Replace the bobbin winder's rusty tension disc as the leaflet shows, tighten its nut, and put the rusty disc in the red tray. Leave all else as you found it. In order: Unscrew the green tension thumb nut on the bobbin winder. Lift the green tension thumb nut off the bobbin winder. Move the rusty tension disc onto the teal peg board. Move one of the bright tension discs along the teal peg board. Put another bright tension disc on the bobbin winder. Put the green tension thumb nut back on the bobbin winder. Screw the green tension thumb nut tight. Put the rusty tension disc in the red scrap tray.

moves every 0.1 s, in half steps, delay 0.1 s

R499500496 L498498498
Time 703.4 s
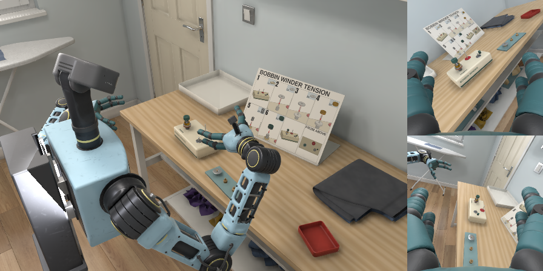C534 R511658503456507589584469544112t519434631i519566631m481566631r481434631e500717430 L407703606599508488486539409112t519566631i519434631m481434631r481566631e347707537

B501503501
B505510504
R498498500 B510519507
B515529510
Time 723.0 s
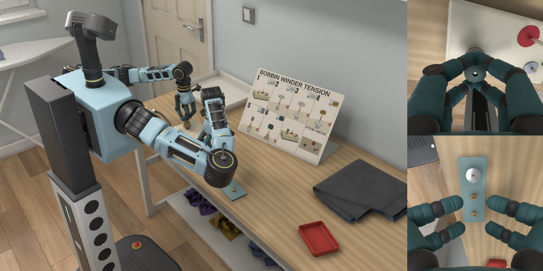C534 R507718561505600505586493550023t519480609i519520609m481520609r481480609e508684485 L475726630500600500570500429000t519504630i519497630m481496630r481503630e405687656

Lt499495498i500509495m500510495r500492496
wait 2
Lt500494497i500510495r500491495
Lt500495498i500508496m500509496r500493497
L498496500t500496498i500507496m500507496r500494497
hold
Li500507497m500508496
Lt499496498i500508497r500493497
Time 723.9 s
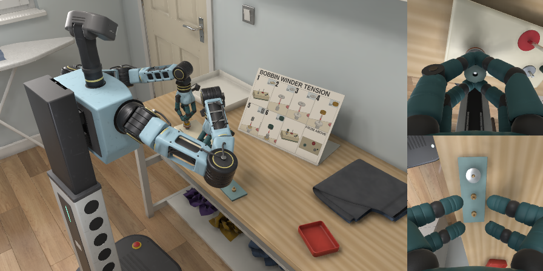C534 R507718561505600505586493550023t519480609i519520609m481520609r481480609e508684485 L475726630499600500573501431000t519503630i519496630m481496630r481503630e406688656

Lt499495498i500509496m500509496r500492496
Lt499494498i500510495m500511495r500490496
Lt499494497r500490495
Lt499495497i500509495m500509495r500492496
L498496502500502500500t499500499i500503498m500503498r500498498
L498496502500530500500t499506501i500495500m500495500r500506500
L498496500500576500500t500508501i500493501m500492501r500508501
L498496500498616498500t500508501i500492501m500492501r500508501
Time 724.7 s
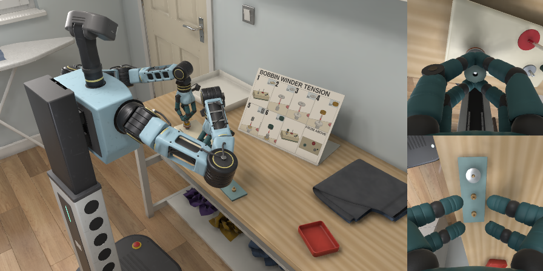C534 R507718561505600505586493550023t519480609i519520609m481520609r481480609e508684485 L475726630499600500570501428000t519504630i519496630m481496630r481505630e406688656

L498496500498638500500t500507501i500493501m500492501r500507501
L498498502498646500500t500503501m500493501r500504501e499478510
L498500502500648500500t499500500i500499500m500497500r500501500
L496500499500648500500t500498500i500501500m500501500r500499500
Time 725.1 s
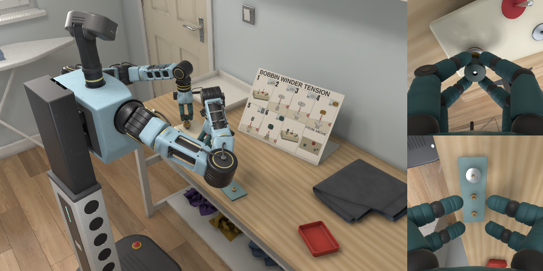C534 R507718561505600505586493550023t519480609i519520609m481520609r481480609e508684485 L476725630500600500503500400009t519513631i519487631m481488631r481512631e406685657

L496498499500648500500i500502500
L496498499498648500500t500499500e499478508
L498498502498646500500r500499500
L498500500498646500500
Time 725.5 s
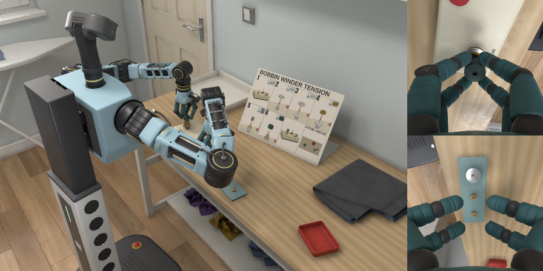C534 R507718561505600505586493550023t519480609i519520609m481520609r481480609e508684485 L475725630500600500424500434007t519511631i519488631m481488631r481512631e405681659

L498500500500646500500
L498500500500648500500
L498498500500648500500
L498498500500648500500e501480504
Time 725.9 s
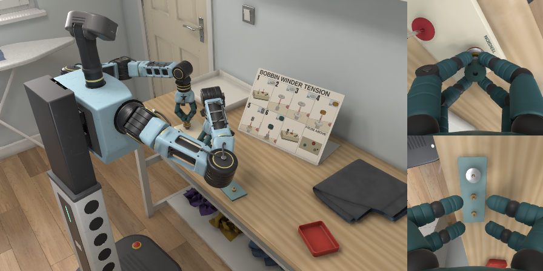C534 R507718561505600505586493550023t519480609i519520609m481520609r481480609e508684485 L476726630500600500401500516006t518511631i519489631m481489631r481511631e405679660

L498498500500646500500
L496498499500646500500
L498498502500646500500
L498500500500648500500
